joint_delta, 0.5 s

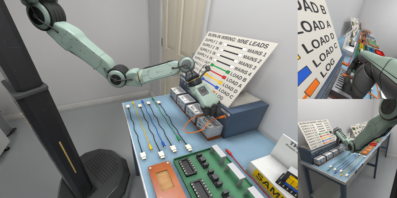R joints 60 41 66 -27 -77 69, 393 -699 111, 24 -17 -96, -56 -83 0, 0, tips 22 42 129, 25 66 131, 8 55 75, -13 52 66. Torso joints 677. Base. Camera -209 -826 547, 64 55 -53, 63 -77 -4

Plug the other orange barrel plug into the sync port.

R493530445490508519500t501511494i503489493m500500500r500500501 B500500500
